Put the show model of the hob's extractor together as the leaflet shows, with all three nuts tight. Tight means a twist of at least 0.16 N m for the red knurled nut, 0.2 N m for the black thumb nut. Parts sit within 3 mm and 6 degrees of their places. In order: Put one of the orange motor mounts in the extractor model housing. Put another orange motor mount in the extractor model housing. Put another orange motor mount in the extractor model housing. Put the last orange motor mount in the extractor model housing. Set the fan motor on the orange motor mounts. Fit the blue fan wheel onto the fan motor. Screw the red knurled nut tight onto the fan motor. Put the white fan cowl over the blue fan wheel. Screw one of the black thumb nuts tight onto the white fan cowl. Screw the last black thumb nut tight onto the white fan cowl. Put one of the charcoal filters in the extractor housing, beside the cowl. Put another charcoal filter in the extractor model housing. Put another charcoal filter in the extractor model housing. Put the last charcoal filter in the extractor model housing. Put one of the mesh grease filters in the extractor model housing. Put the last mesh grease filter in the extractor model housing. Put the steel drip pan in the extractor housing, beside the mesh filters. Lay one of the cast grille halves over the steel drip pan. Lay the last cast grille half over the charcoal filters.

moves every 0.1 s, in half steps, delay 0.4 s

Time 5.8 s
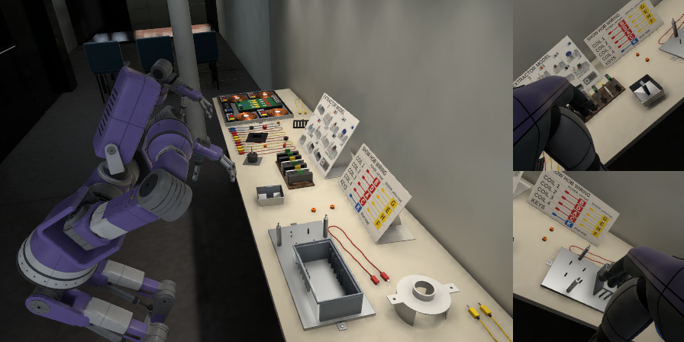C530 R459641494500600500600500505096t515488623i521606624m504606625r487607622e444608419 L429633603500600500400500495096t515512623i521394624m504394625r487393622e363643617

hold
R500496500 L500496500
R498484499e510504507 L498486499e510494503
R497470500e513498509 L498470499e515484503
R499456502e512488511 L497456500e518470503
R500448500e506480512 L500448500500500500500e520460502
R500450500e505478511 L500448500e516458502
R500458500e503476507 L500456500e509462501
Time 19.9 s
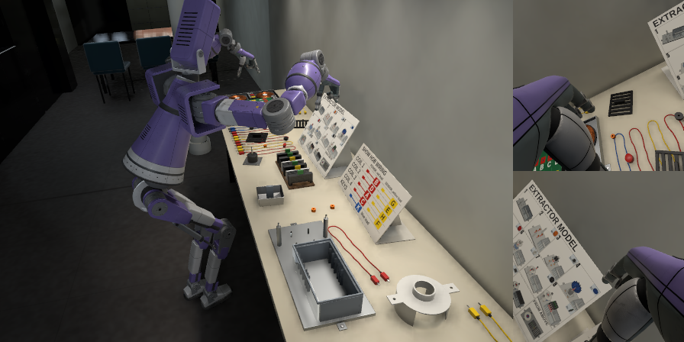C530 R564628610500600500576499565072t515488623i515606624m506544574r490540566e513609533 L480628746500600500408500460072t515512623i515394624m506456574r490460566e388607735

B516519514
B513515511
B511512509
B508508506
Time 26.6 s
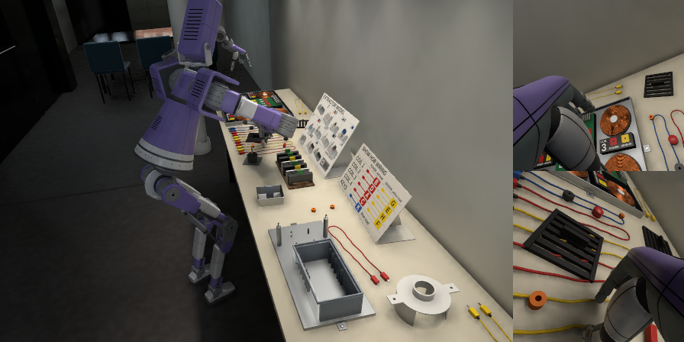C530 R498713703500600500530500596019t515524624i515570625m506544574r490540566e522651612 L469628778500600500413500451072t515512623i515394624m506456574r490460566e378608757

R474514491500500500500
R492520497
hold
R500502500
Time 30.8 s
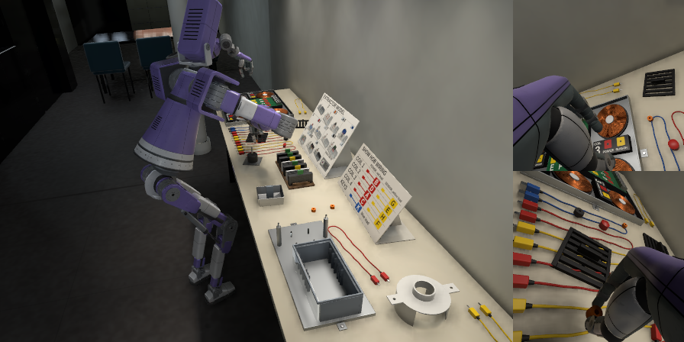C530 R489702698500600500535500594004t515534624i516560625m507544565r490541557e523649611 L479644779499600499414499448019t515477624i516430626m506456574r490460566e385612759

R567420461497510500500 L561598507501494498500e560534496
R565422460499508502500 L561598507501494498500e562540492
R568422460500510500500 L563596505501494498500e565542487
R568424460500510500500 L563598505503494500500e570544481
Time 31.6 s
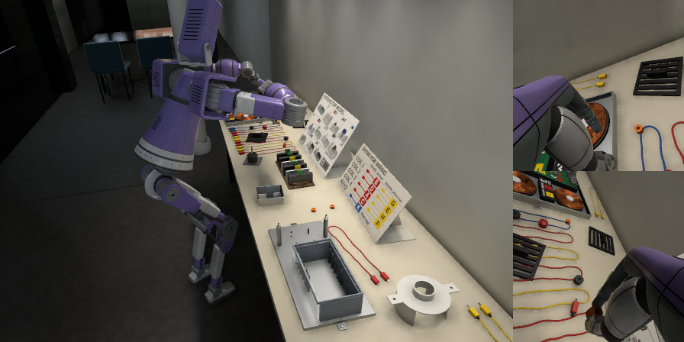C530 R514672683500600500547500589003t515534624i516560625m507544563r490542556e529629591 L502681781499600499418499442019t515477625i515430626m506456575r490460566e406625758

R569430458497510500500 L512546504
R572430458497510500500 L502526501501498498500
R573432459500510500500
R575432457500510500500
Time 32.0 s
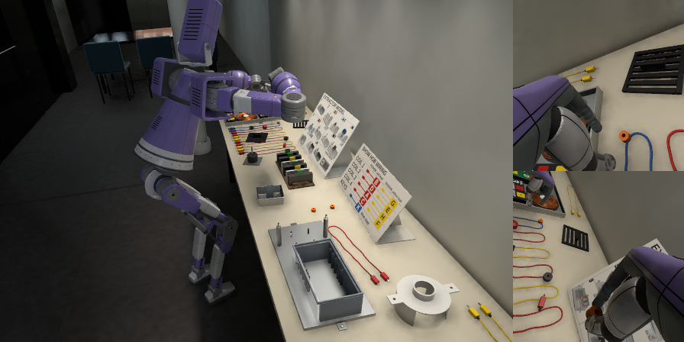C530 R529657675500600501552499585003t515534624i516560625m507544563r490542556e528620580 L513699782499600499421499439019t515477625i515430626m506456575r490460566e420634752

R573434456500510500500
R573430456500510500500t503516495m500501499r500501500e496474492
R573434456498512499500e498478496
R572442458500512497500e498480496
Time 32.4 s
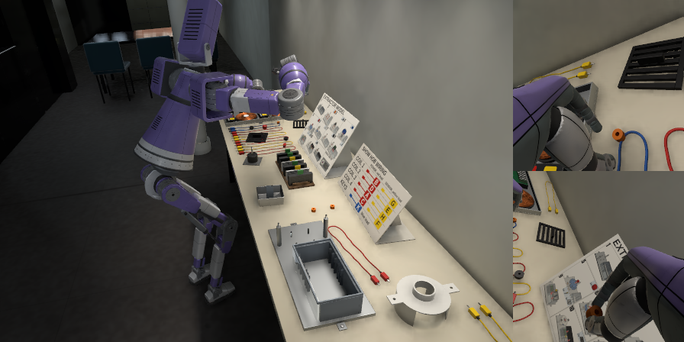C530 R543643666500600500558500581003t515534624i516560625m507544563r490542556e526615574 L513704782500600500421500438019t515477625i515430626m506456575r490460566e423637750

R563460464500510500500
R543488474500508500500
R521516488498506499500
R507520497
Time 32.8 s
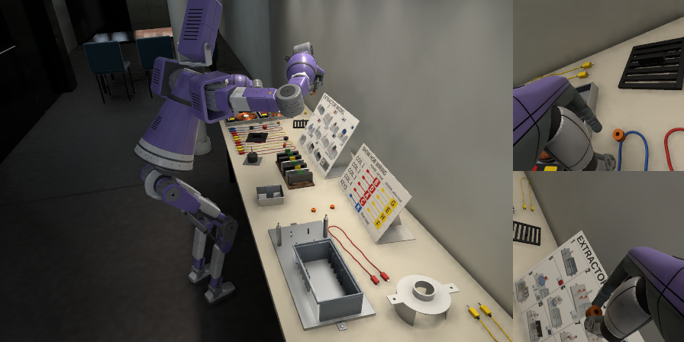C530 R558629657500600500564500577004t516534624i516560625m507545563r490543556e524610571 L513704782500600500421500438019t515477625i515430626m506456575r490460566e423637750

hold
hold
hold
L510510503
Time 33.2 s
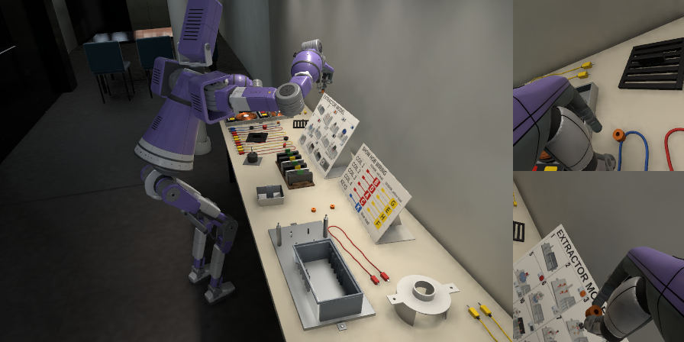C530 R566628652500600500568500573004t516534624i516560625m507545562r490543556e524609571 L513704782500600500421500438019t515477625i515430626m506456575r490460566e423637750

L521520505
R500502500 L528530505
L528534505
L521536505
L510534503
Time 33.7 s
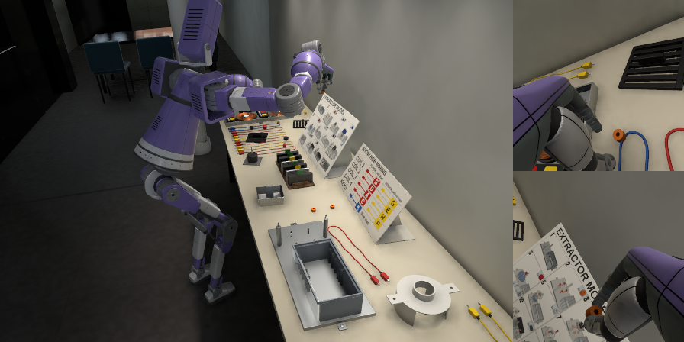C530 R566628652500600500568500573004t516534624i516560625m507545562r490543556e524609571 L514705782500600500421500438019t515477625i515430626m506456575r490460566e426638749

L503530502
L502524501
L500514500
hold
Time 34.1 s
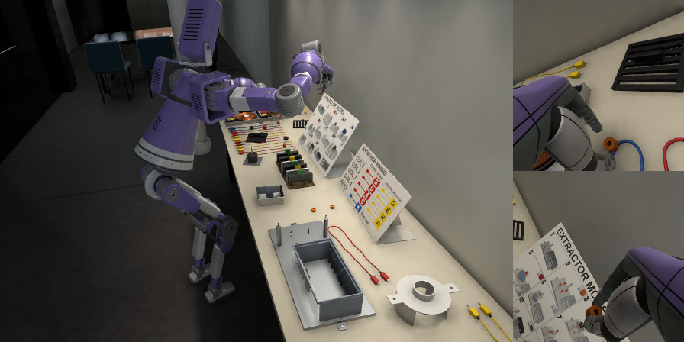C530 R566628652500600500568500573004t516534624i516560625m507545562r490543556e524609571 L519711783500600500421500439019t515477625i515430626m506456575r490460566e432641744

hold
hold
Lt500494500i500506500
hold
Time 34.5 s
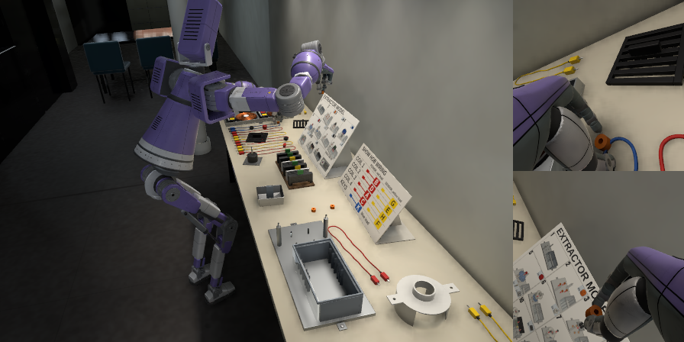C530 R566628652500600500568500573004t516534624i516560625m507545562r490543556e524609571 L520716783500600500421500438019t515477625i515430625m506456575r490460566e435643741

Li501507500
Lt500495500i501507500
Lt500496500i501507500
Lt500496500i501507500
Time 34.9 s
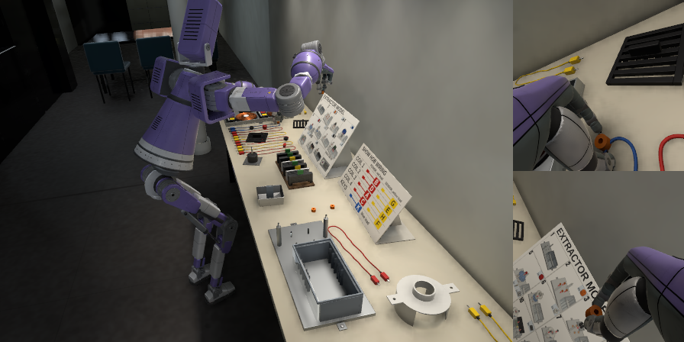C530 R566628652500600500568500573004t516534624i516560625m507545562r490543556e524609571 L520716783500600500421500438016t515474625i515431626m506456574r490460566e435643741

Lt500495500i501508499
Lt500496499i501507498
Lt501490496i502512495m500500497r500500498
Lt502483494i503518493r500500497
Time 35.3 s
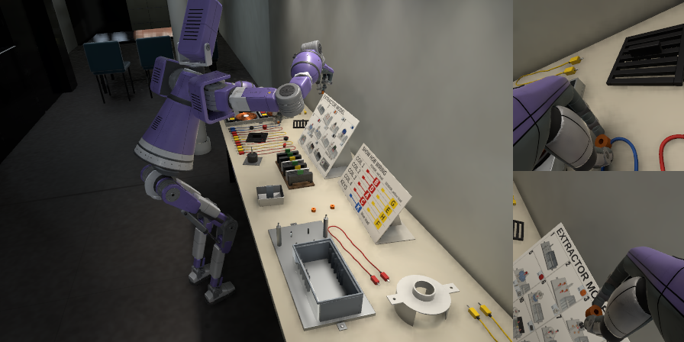C530 R566628652500600500568500573004t516534624i516560625m507545562r490543556e524609571 L520716783501600500421501438007t515469625i516438626m506456574r490460566e435643741

L498492499t502482494m500500497r500500497
L496472499m500500497r500500497
L486444500500502500500m500500497r500500497
L465420497500504500500m500500497r500500497e437456551
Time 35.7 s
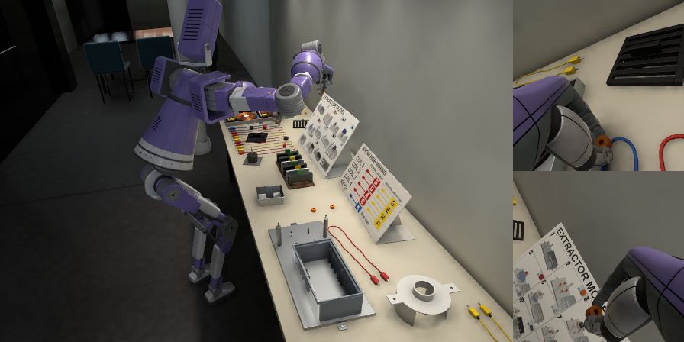C530 R566628652500600500568500573004t516534624i516560625m507545562r490543556e524609571 L520716783500600500421500438005t515468624i516441625m506456573r490460565e435643741

L448406497499504502500e419448555
L437402495499506502500m500500497r500499497e414448549
L433404491499506502500e411452540
L433404491497506500500m500500497r500499498e415452530
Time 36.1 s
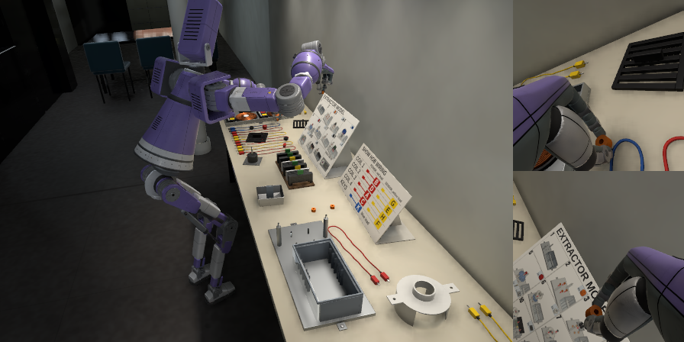C530 R566628652500600500568500573004t516534624i516560625m507545562r490543556e524609571 L518709783500600500421500439004t515467624i517441626m506456569r490460561e431641745

L431406493497506500500
Rt501515495 L427404495499506502500m500499497r500499499
L426408494499506502500
L425410491499506502500
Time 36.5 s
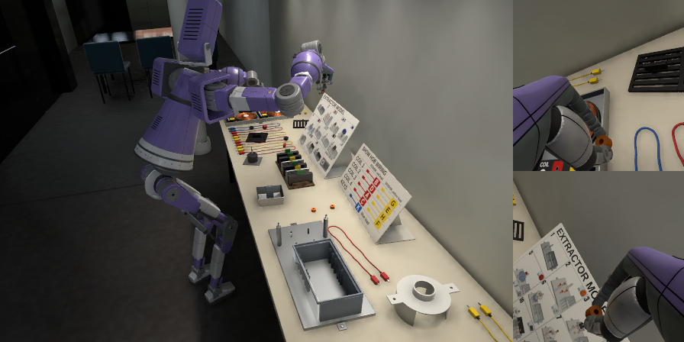C530 R566628652500600500568500573004t516534624i516560625m507545562r490543556e524609571 L505689782500600501419501442004t516467624i517441626m506456566r490459558e413630755

L423410492497506500500
L423412492497506500500
L421418493499506502500
L421422493499506502500
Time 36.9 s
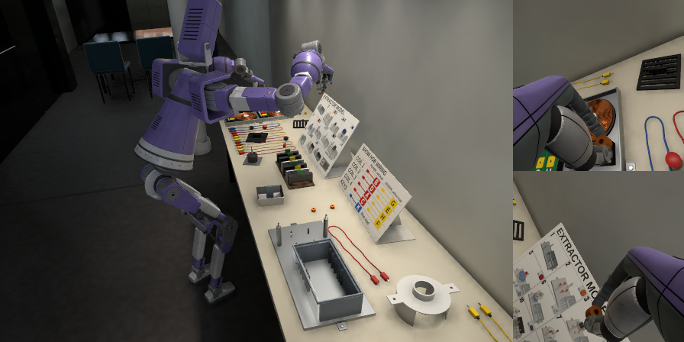C530 R566628652500600500568500573004t516534624i516560625m507545562r490543556e524609570 L490671781500600501416500445004t516467624i517441626m506455563r490458557e397622759

L437452495499506502500
L461490497499506502500
L484518498
L496516499
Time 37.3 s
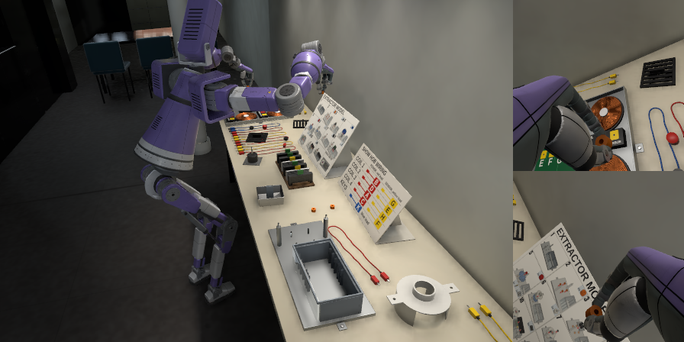C530 R566628652500600500568500573004t516534624i516560625m507545562r490543556e524609570 L473652779500600501414500449004t515467624i517441626m506455563r490458557e378615757

hold
hold
hold
B498497497
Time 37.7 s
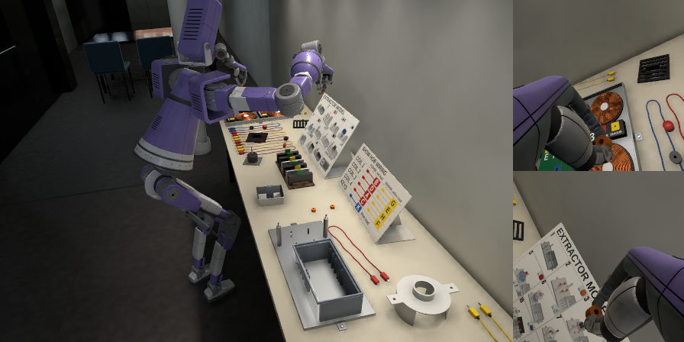C530 R566628652500600500568500573004t516534624i516560625m507545562r490543556e524609570 L467652779499600500413499451004t515467624i517441626m506455563r490458557e373614756

B494493491
Lt503483494r500499499 B490487484
B486482478
B482477472
B478473466
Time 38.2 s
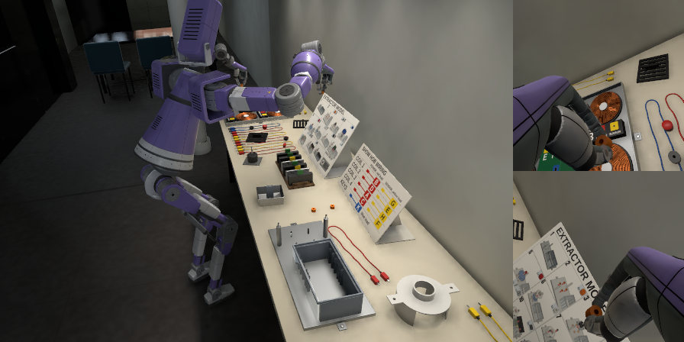C530 R566628651500600499568500573004t516534624i516560625m507545562r490543556e524609570 L468652778499600500413499451004t515467624i517441626m506455563r490458557e373615756

B475470462
B472467458
B470464455
B469462453
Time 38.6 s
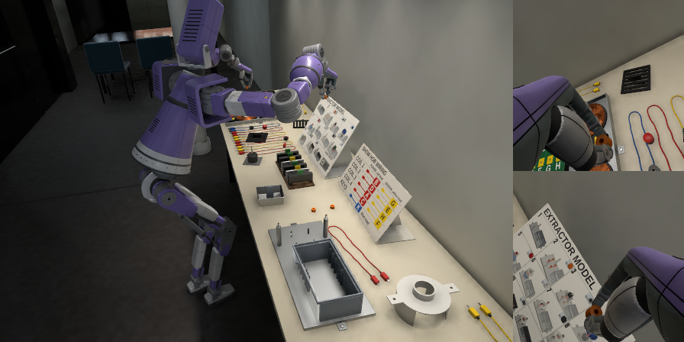C530 R567628631500600499573500568004t516534624i516560625m507545562r490543556e520609555 L477652764499600500410499457004t517467624i517441626m506455563r490457556e380615749

B468462452
B468462452
B468463452
B471465455
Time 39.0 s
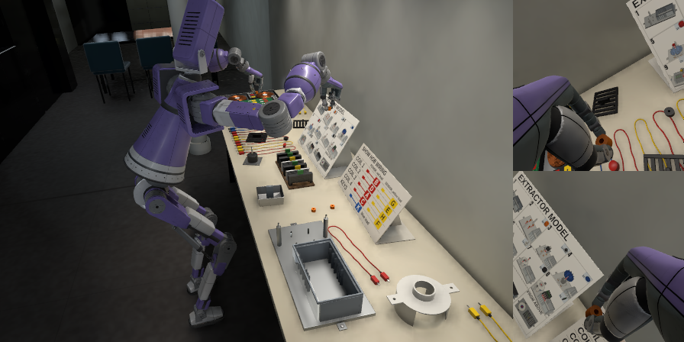C530 R564628594500600500581500559004t516534624i516560625m507545562r490543556e509609526 L492652737499600500405499469004t517467624i517441626m506455563r490457556e393615735

B472467458
B475469461
B478473466
B482477471
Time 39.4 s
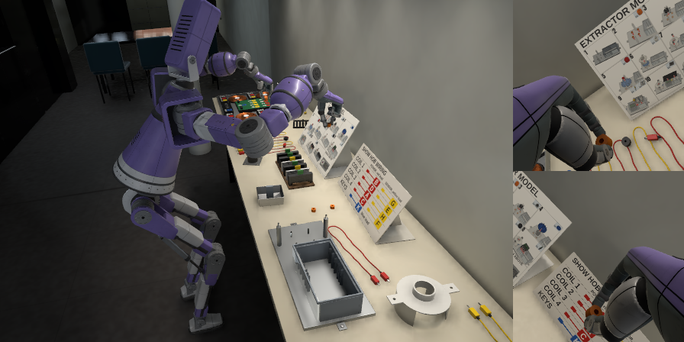C530 R556628553500600500588500547004t516534624i516560625m507545562r490543556e493609493 L504652704499600501402499482004t517467624i517441626m506455563r490457556e406615716

L502502504498500499500 B485481477
B489486483
B493492490
hold
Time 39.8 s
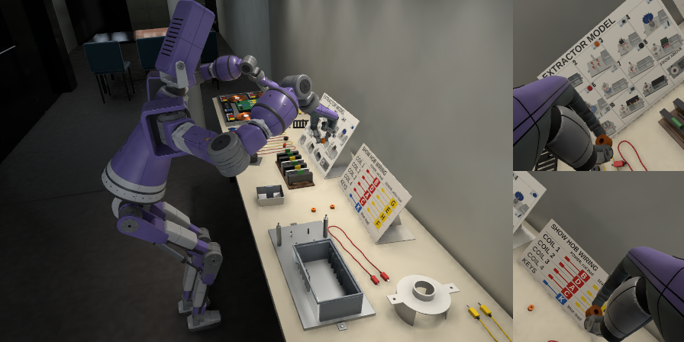C530 R547628522500600500593500538004t516534624i516560625m507545562r490543556e476609468 L510651678499600501400499492004t517467624i517441626m506455563r490457556e415615700

hold
hold
hold
hold
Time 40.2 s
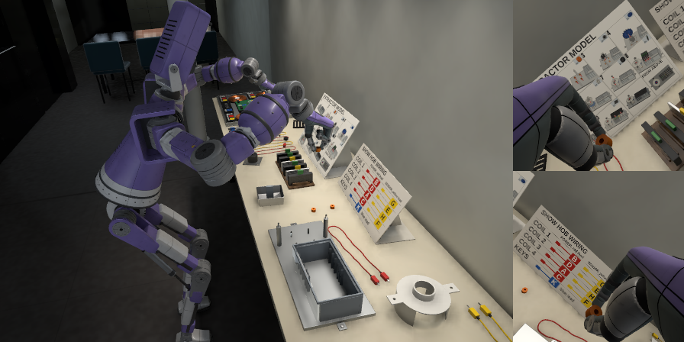C530 R541628510500600500594500534004t516534624i516560625m507545562r490543556e467609457 L512651667500600500400500497004t517467624i517441626m506455563r490457556e418615692

hold
hold
R495518497500496500500
R490538490500494500500
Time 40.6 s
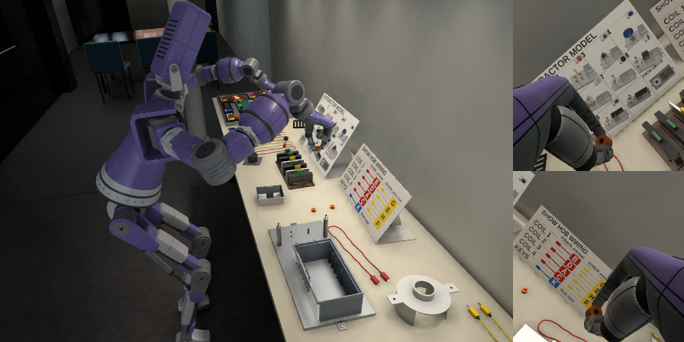C530 R542628511500600500594500534004t516534624i516560625m507545562r490543556e467609457 L512652668500600500400500496004t517467624i517441626m506455563r490457556e418615692

R481564482500490500500
R475580480500486500500
R472590478500484500500
R470598476502482501500
R471598475502482501500
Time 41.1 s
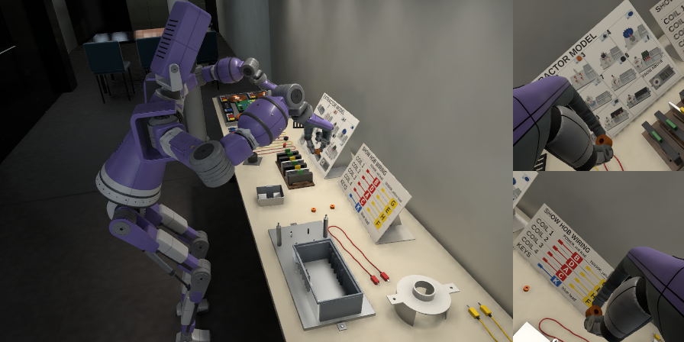C530 R541632510500600500593500536004t516534624i516560625m507545562r490543556e465610456 L512652668500600500400500496004t517467624i517441626m506455563r490457556e418615692

R470602474500482500500
R470598474500484500500
R470600474500484500500
R471598475500484500500
